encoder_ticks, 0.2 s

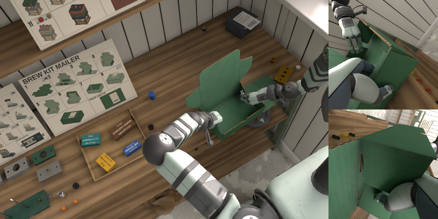R joints 106 24 -3 103 -58 16 -147, 533 -174 890, 83 6 -56, -7 100 1, 0, tips 13 37 102, 17 46 105, 4 46 106, -11 44 104. L joints 107 22 45 102 16 -1 -100, 485 33 889, 22 9 -97, -9 99 8, 4, tips 13 -34 102, 17 -50 104, 4 -51 104, -10 -50 103. Torso joints 772. Base. Camera 4 366 2030, 50 -15 -85, -48 -87 -13
3257,2326,2013,3220,1385,2234,378,0,13,37,102,17,46,105,4,46,106,-11,44,104,3264,2298,2563,3206,2225,2037,906,4,13,-34,102,17,-50,104,4,-51,104,-10,-50,103,772,0,0,2048

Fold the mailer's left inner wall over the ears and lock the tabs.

3223,2343,2015,3201,1348,2233,328,0,16,65,85,16,21,90,4,44,105,-10,40,102,3262,2256,2557,3180,2271,2034,940,0,17,-56,90,17,-36,98,4,-45,102,-10,-44,100,771,0,0,2048
